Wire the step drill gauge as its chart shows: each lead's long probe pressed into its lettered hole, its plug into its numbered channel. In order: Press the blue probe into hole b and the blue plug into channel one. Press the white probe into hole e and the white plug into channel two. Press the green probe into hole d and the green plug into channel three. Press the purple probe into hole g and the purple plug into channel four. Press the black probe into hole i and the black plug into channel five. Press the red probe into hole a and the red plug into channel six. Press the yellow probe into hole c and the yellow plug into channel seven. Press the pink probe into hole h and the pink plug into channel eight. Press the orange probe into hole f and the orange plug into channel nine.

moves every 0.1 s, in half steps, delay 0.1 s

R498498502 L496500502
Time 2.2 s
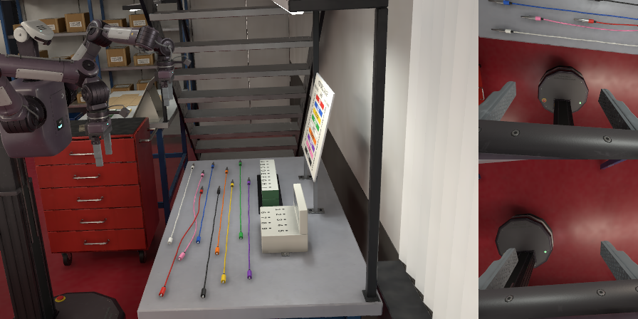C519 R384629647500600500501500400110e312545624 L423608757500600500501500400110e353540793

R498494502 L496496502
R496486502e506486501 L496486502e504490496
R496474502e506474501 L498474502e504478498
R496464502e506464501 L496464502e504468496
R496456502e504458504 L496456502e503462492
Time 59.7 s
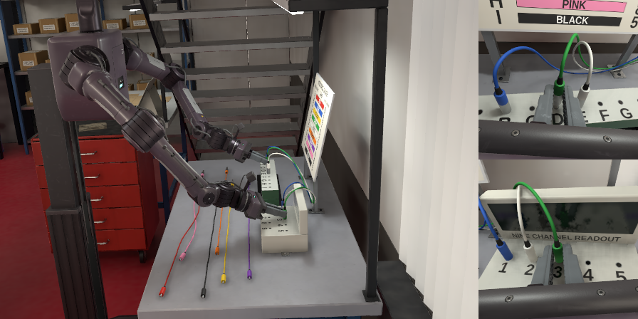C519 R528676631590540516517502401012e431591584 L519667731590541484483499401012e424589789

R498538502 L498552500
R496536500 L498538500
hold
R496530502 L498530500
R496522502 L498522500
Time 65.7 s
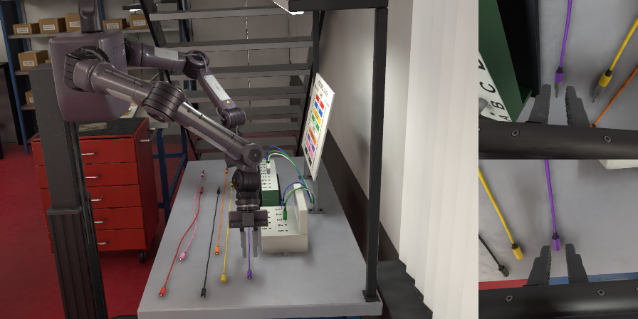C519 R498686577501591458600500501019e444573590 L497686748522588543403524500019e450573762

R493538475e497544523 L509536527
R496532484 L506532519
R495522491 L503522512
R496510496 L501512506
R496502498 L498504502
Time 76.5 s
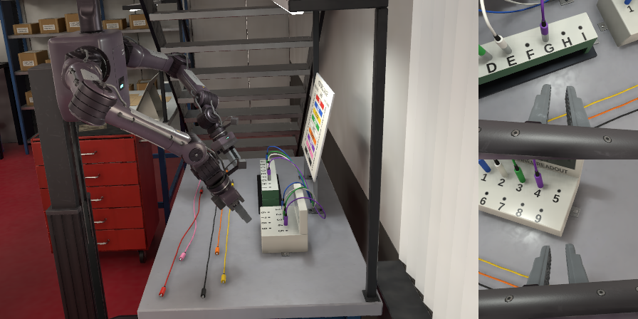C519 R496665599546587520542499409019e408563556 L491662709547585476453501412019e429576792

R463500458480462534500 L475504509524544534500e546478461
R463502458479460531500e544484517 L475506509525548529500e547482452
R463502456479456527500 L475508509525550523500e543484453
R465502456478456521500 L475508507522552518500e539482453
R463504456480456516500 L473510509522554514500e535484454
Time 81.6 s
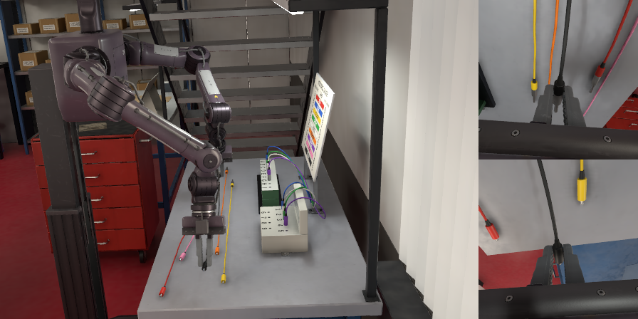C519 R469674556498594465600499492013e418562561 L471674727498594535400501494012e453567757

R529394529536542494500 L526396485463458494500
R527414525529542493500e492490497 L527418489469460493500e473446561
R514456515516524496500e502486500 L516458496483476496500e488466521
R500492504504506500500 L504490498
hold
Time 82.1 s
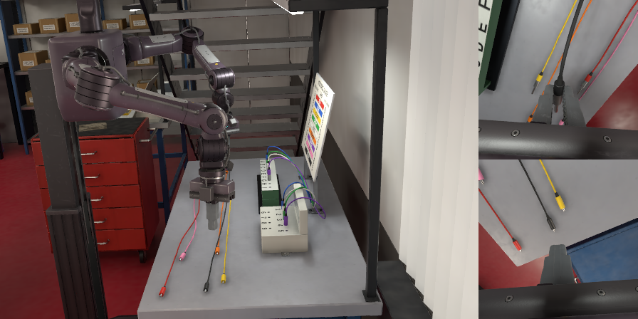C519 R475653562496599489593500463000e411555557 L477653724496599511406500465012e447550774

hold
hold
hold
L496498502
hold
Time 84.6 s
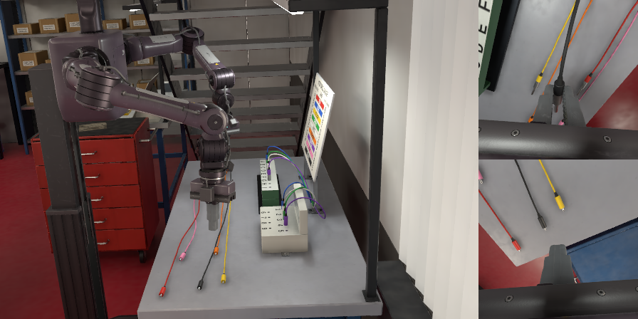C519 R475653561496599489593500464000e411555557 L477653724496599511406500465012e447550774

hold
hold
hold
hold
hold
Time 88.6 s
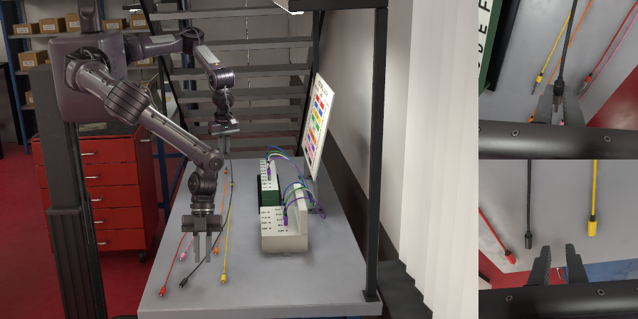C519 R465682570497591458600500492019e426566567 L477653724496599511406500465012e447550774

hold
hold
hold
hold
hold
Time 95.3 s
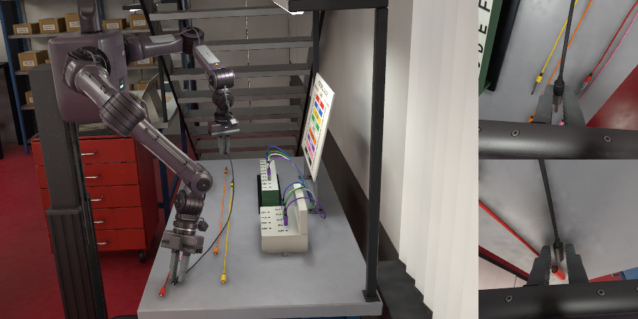C519 R446695567481591462589500455019e422573566 L477653724496599511406500465012e447550774

hold
hold
R496502500500500500481
hold
hold
hold
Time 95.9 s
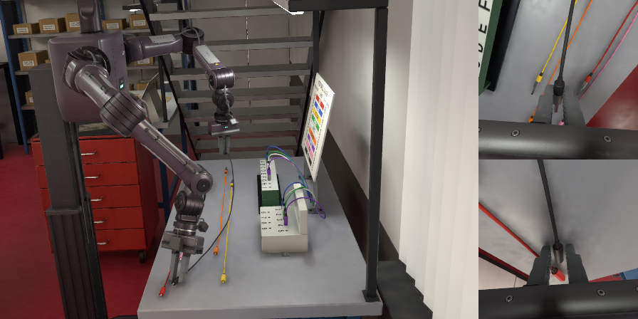C519 R447695567481591462589500455019e423573566 L477653724496599511406500465012e447550774

R498502500
hold
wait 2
R500486502 L500496498
R503466506 L500490496
R509436509502500498500 L501482494498498498500
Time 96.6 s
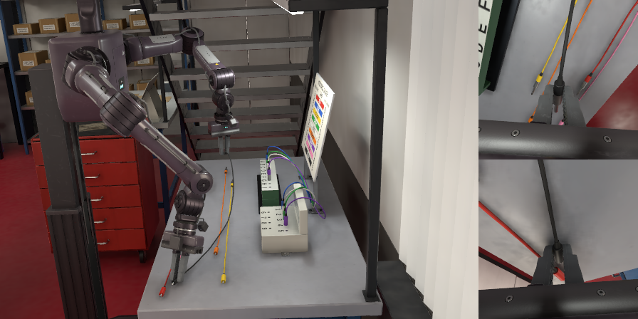C519 R447694568481591462589500455012e422573566 L477653724496599511406500465012e448550773

R515408510506502497500 L503474494494496499500
R525388511515510492500e458444467 L507464495487488495500
R536378512524520485500e444440464 L514458496479480490500
R546376511532528480500 L522456498472470487500
R553380508534536476500 L526454501470460483500
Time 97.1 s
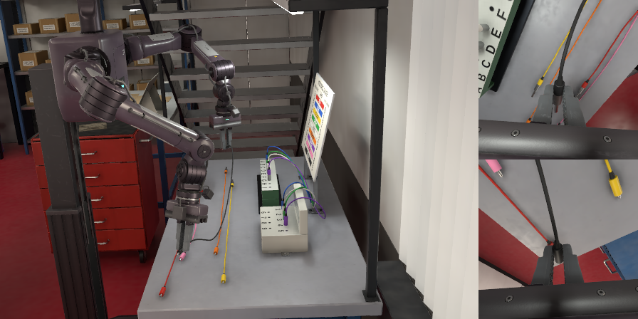C519 R453669570485596474585499448012e411560557 L480645721500600501410500457012e444548779

R563386507531544474500 L532452500474450481500
R571396508527548473500 L536454500478446480500
R578408509521550475500 L540458498482444482500e482496518
R580422513516552480500 L542462495488440485500
R589436520510554481500 L545466489490440485500
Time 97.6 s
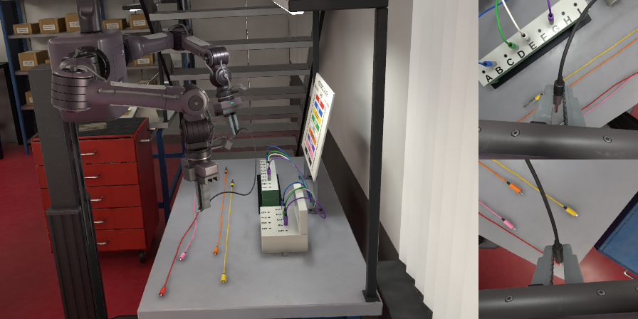C519 R472639572505600503557500418012e398554553 L489633721522596483440500420012e434548792

R596452529507552477500 L548474480492442483500
R604482549509538469500 L550490462491456477500
R606512566509524459500 L548508442492472469500e539512453
R591544578510512449500 L535530432492486461500e535524458
R568566583511502440500 L524544425491498453500
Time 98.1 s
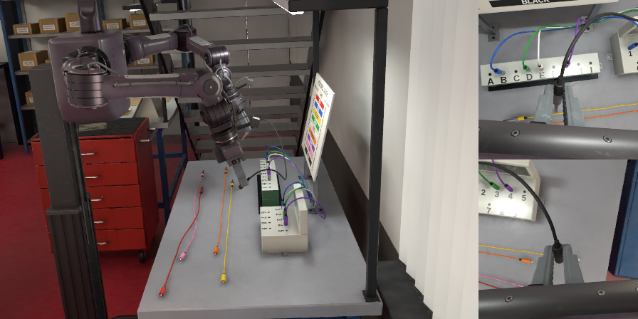C519 R500631583533594506519500402012e407554555 L504629712547588491481500402012e441549784

R547574577509500441500 L514552428491502455500
R536574570510500445500e515538508 L509554437491502459500e520548462
R535582564509500453500 L514564444494500462500e530536444
R541592560505500459500 L524574449494500468500e533534422
R544592547503500472500 L533574458496502478500e529532418
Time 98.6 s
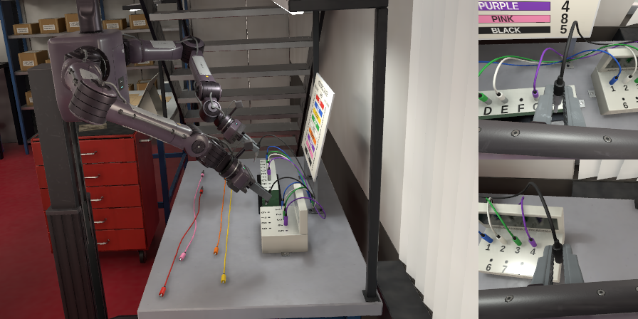C519 R516653605577563514517501402012e413568560 L510645692579560487484500401012e450562768

R540578532500500486500 L535564474499502488500
R530554519499498494500 L527548487
R515532510 L516530496
R504512504 L506512501
L500504502
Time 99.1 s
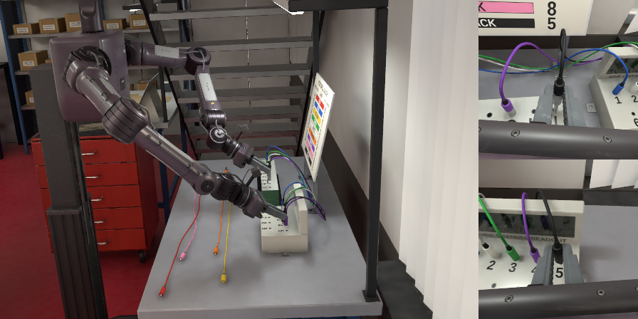C519 R526669611583554516518501402012e422578568 L519659686583553485483500401012e452568758

R498500502
hold
hold
hold
hold
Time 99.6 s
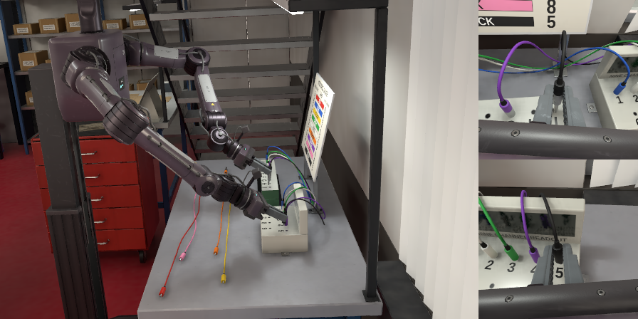C519 R526670611583554515518500402012e423579569 L519660686583554485483500402012e452569758

L496496504
hold
hold
R498498502500500498500 L498498502500500498500
R502504502501502490500 L498498502497500490500
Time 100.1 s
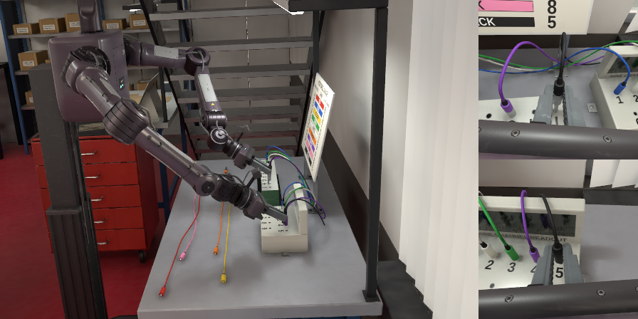C519 R526670611583554515518500402012e423579569 L519659686583553485483500402012e452569758

R506510501502502484500 L498500502496500482500e500516486
R504512500502500484500 L498504502496500484500
R500512502502500486500 L496506502497500488500e500520484
R498514502 L496510502499500492500
R496514502 L496516502e494526497
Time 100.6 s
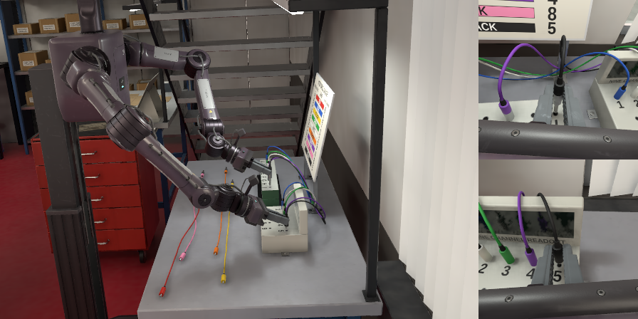C519 R528673611589544516517500402012e423585572 L519660686589543484483499402012e452571755

R498514502 L498522500e488534503
R496518500 L496530504e488538499
R496522500498500500500 L498532502e487540495
R496530500 L498538502e485542496
R498536500 L498542502e483544496
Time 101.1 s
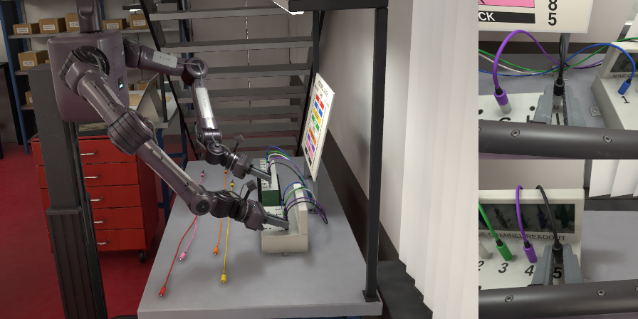C519 R528676611590541516517500401012e424589575 L519666686590541484483499401012e450580754

R498542500 L500552502e481544496
L498542502e486530500
hold
R496526500 L496522502
R496518500 L498514502e494506517
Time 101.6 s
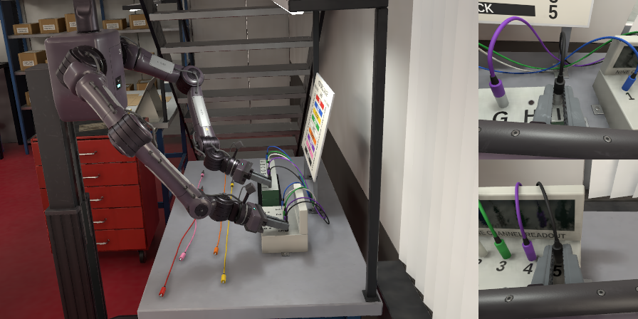C519 R528677611591539515517500401012e425591577 L519670686591539484483499401012e447586753

R496512500 L498508502e492506521
R496508500 L496504502e494504517
R496506500 L498502504
hold
R496506500
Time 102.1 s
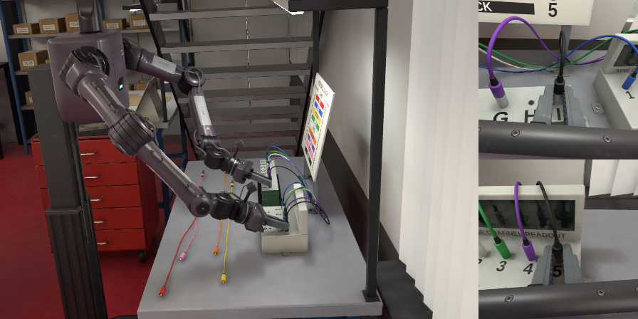C519 R528677611590541516517500401012e424589575 L519670686590541484483499401012e446587756

hold
hold
R496502500 L498500502
R496498500
R496494500 L498496504
R496492500 L498494504
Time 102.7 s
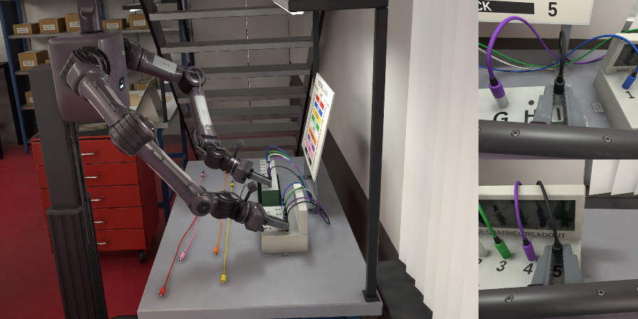C519 R528677611589542515517500401012e424589575 L519670686590542484483499401012e446587756

hold
hold
R496496500 L498498504
R496500500500500500510 L498502504500500500510
R496500500500500500507 L498502504500500500507
hold
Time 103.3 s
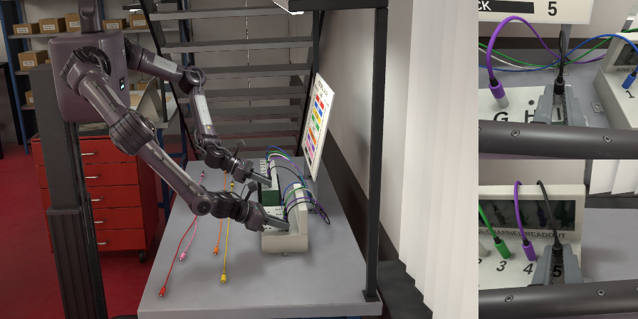C519 R528677611589543516517500402012e424588575 L519670686589542484483499402012e446587757

hold
hold
hold
R496496502 L494496501
R486486500e501490494 L484488504
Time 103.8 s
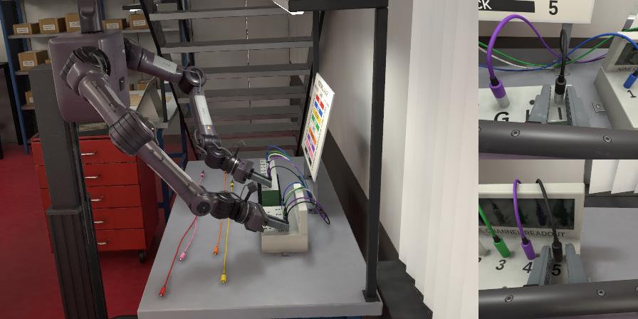C519 R528677611589543516517500402019e424588575 L519670686589542484483500402019e446587757

R471474495e492478481 L473476507
R448466488500500502500e474468463 L451468516500500502500
R423464480499500506500e456456449 L430466522501500506500
R406464470495498523500e441434438 L417472532505502524500
R399468463492496539500e429420440 L413478534506504540500
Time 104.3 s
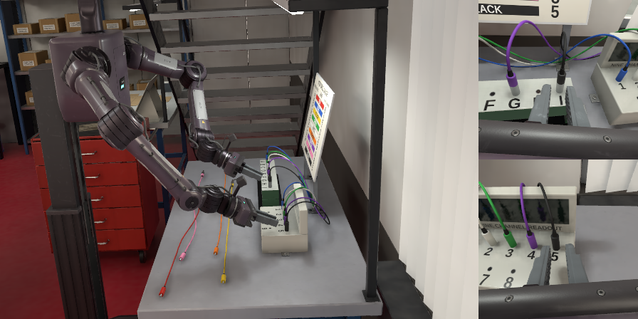C519 R517671608588545515517500401019e417581566 L509664689588545484483499402019e447581764

R412476466491490545500e437428455 L427482532509510543500e437512598
R428486470491484545500 L443492531511518543500e442516573
R436492469489478546500 L453500531513524545500e463504544
R438496467485472546500 L453502531515528547500e488490519
R433498463483468546500 L451506534519534546500
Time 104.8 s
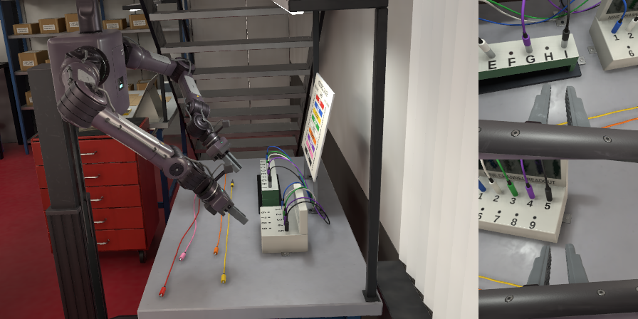C519 R492665597558580518531499405019e400561554 L489661697558579479467500406019e433580786

R433498461481464544500 L450506536523538544500
R433498463480460540500 L449506534525542539500
R436500465478458535500 L451508534524544534500
R435502463477454531500 L452510536523548530500
R433504461477452525500 L450512536523552524500
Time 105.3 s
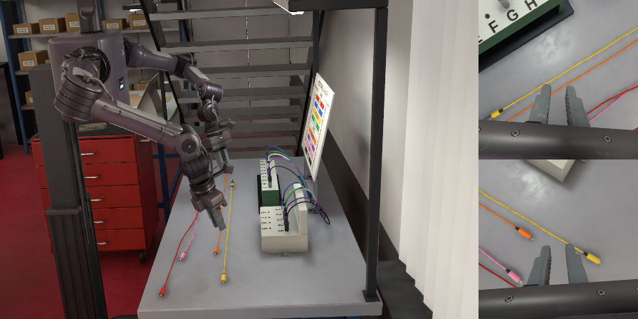C519 R476665587522596516561499420019e401559554 L477662705522596483437501423019e437575785

R433506461478450521500 L450514536524552517500e522484477
R431510459478448517500 L447518534524554515500
R431514458477450515500 L449520534523554511500e523486471
R429518458475450513500 L450526536525554509500e530474464
R431524459471452509500 L452532538529550507500e537472450
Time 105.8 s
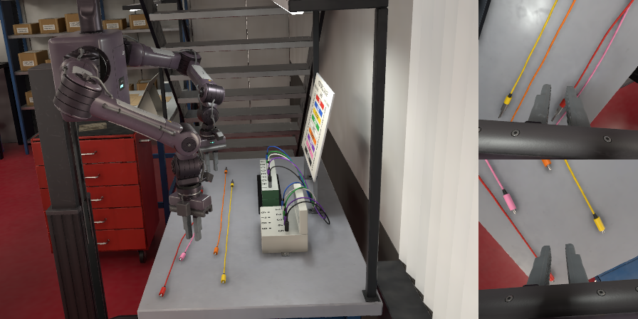C519 R456668574499600497593500462019e399558553 L462668715499600503405500469019e444570777

R435532459467458508500 L454538539535544504500e539486431
R443538462465470508500 L460544537537532504500e536504413
R460542470464484506500 L469546530536516502500e530518406
R475536479470494503500 L482540522530506501500e520520413
R489526489478500500500 L491528513520502500500e513510436
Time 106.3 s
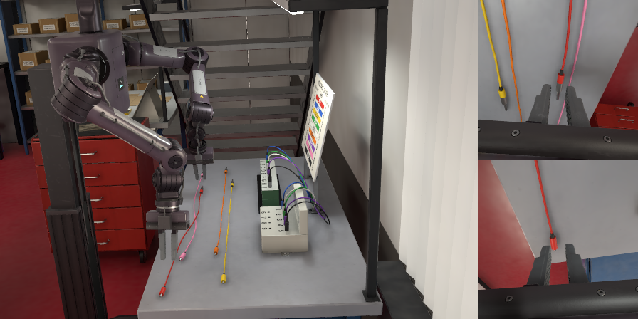C519 R442678565496595468600500490019e401561554 L452678724500594533400500499019e451570760

R496514498488500499500 L495514509510500499500e506506461
L496504504
R494498503 L496500502
L498500502500500500500
hold
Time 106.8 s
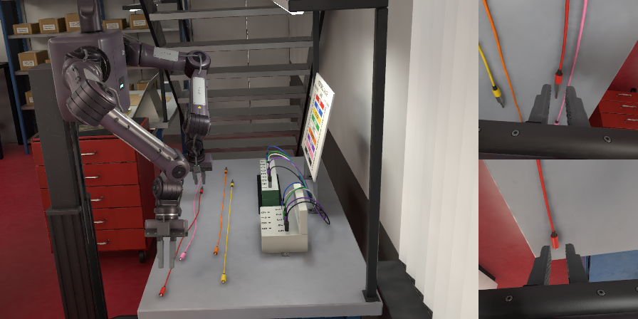C519 R441682563497591458600500491019e407563556 L451682725500591542400500500019e453571751

hold
hold
hold
R500498502 L496498502
hold
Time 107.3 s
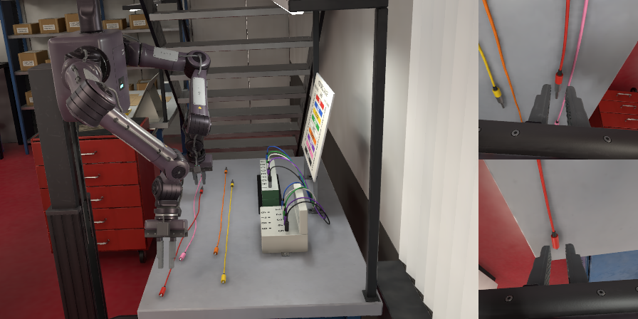C519 R441682563496591458600500491019e407563556 L452683725500591542400500500019e453571751

hold
hold
R493508493 L499506510
R488518483 L498516520
R487530473498500502500 L497530530
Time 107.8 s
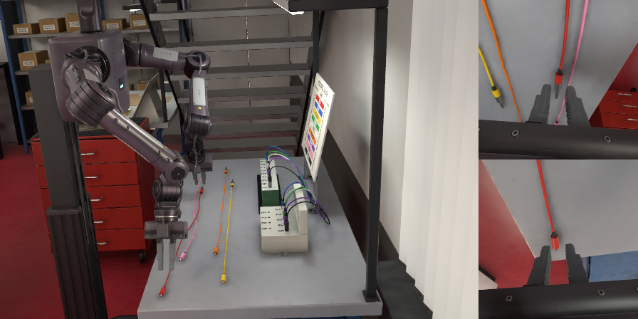C519 R440684561496591458600500491019e406564556 L452684727500591542400500500019e453572752

R489540471 L498538534
R491540477e502522504 L497538530
R494532483 L498534520500502500500
R497522490 L497524510
R500512498 L497512506500500500500
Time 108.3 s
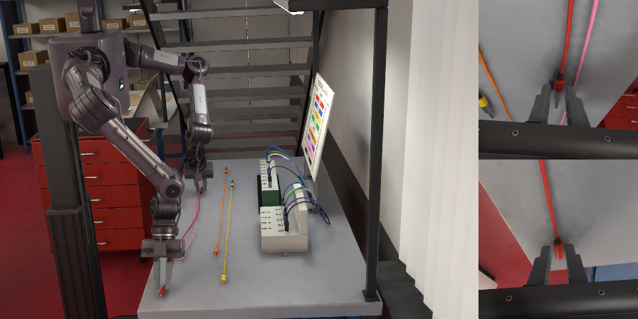C519 R439693555495590457600501491019e407568557 L451693733500591542400500501019e451576754

R498506500 L498506504
hold
R498498502
R498498502500500500481 L498502502500500500481
hold
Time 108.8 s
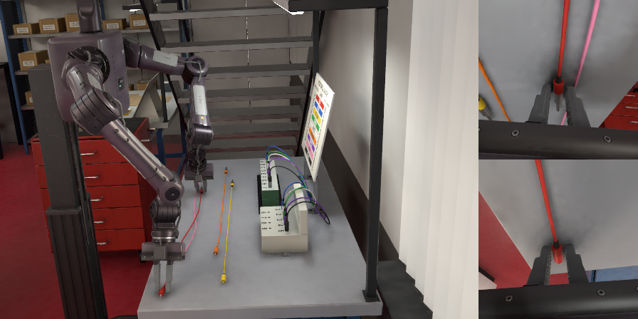C519 R439695554496590457600501491019e408569558 L451694734500591542400500500019e451577754

hold
hold
hold
hold
hold
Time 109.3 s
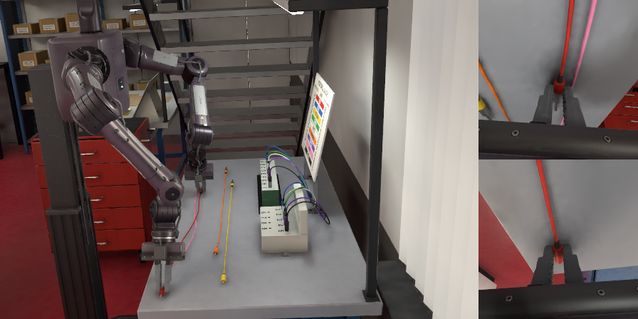C519 R439695554496590458600501491012e408569558 L451694734499590543400499500012e451577754

hold
hold
hold
hold
hold
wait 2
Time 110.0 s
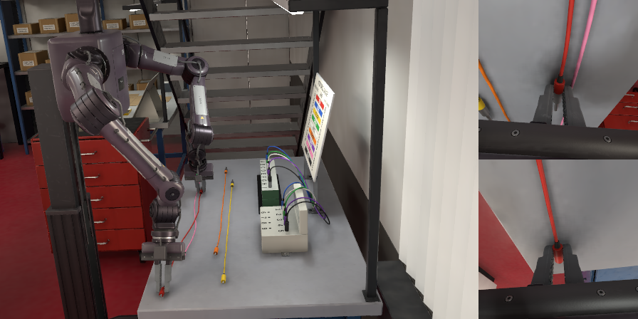C519 R439695554496590458600501491012e408569558 L451694734499590543400499500012e451577754

R501484506 L500488500
R503466510 L502472498
R510440519502502500500 L506446495498498498500e509462509
R515418528504504500500 L511420495494496499500
R525400539512512497500 L520402500486488500500
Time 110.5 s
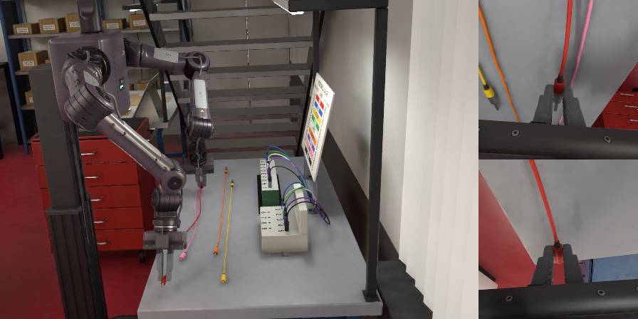C519 R441685557495591459600501490012e405566556 L453685733500591541400500500012e452573756

R536392550522520496500 L525396509478478500500
R543392560530528495500 L534396516470470497500
R548396565533538492500e494488501 L539400522465462494500e442434609
R552404567533544488500e498482498 L541408526465454492500
R554412564531546486500e502480498 L543414525469450489500
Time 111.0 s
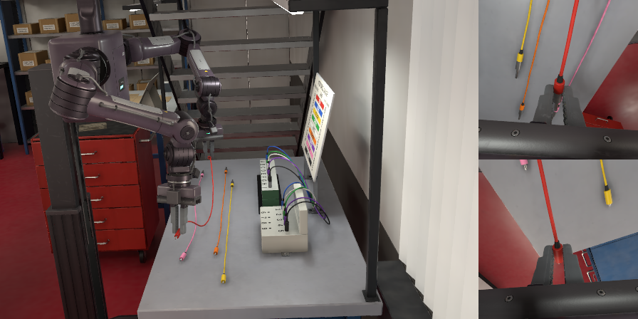C519 R454654574495599487592499461012e397557553 L463655737496599512405500467012e439550787

R558422564526548485500e512484501 L545424527475446489500
R560430564523552485500 L546432529479444488500
R562436563517554486500 L550436531483444488500
R562442565513554487500 L552442530487442487500
R566450567511554487500 L556450530490442487500
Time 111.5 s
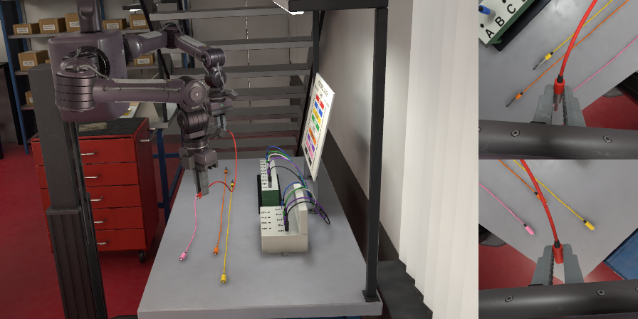C519 R469637590506600504566499425012e400555553 L476637744506600494432500427012e425547799

R570456569509554487500 L558456530492442487500
R577466574506554483500 L564464531492442483500
R584478583506550479500 L568474533492448479500
R583500591507534473500e570504534 L570492532491464473500
R577522598508518465500e556512530 L568510531492480465500
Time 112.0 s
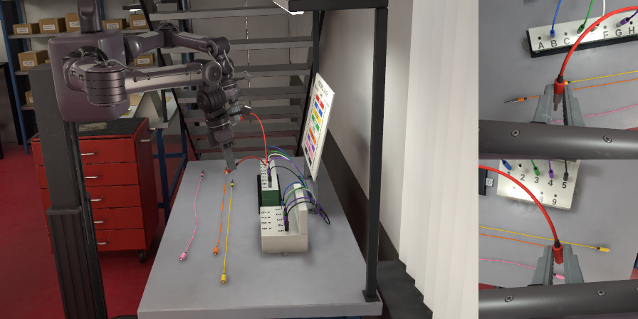C519 R493629614528596505521499402012e420554562 L496628753529595493480499402012e419547803

R561546594511508452500e524532517 L553528524491492453500
R540562586510500445500 L538542516490500445500
R519562564508500449500 L521542510490502449500
R509556545507500457500e482566498 L513538505493500458500
R508554535508498463500e480570502 L512538501494500462500e478536504
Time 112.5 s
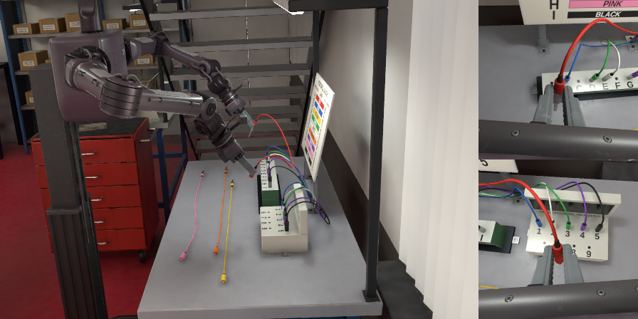C519 R504643636566575511517499401012e422566564 L507638758567573488484498401012e405556810

R514566533506500465500 L518548500494502464500e496540498
R520578532504500467500 L526560501496502466500e523544487
R523580530503500472500 L530566501497502472500
R529574521500500482500 L530564499498502482500
R527560511499500492500 L530554497
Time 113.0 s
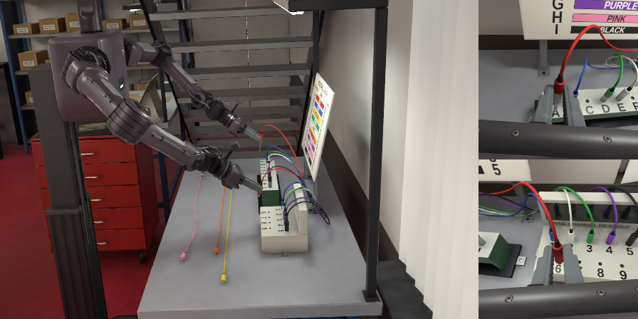C519 R510662645582556514517500401012e425580571 L514652759583554485483499401012e408565808

R518540500 L521536494
R510522497 L511516495
R502508496
L498500498
hold
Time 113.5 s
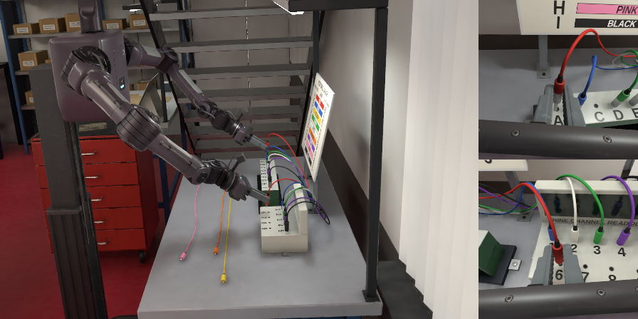C519 R514669646583554514517500401012e428587578 L519659759584552485483499402012e415571804

L498498498
hold
hold
R498498496 L498496496
L497496494
R498500496
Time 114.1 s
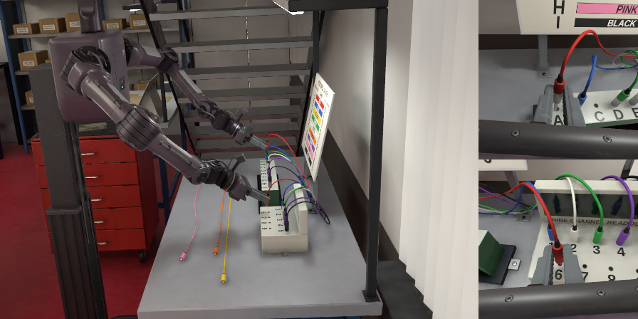C519 R515669646583554514517499401012e428587577 L519659759584553485482499402012e415571804

hold
hold
R498500500502500498500 L498498498500500498500
R500506500503498488500 L498500498497500490500
R500512500505498477500e509524525 L496502498496498484500
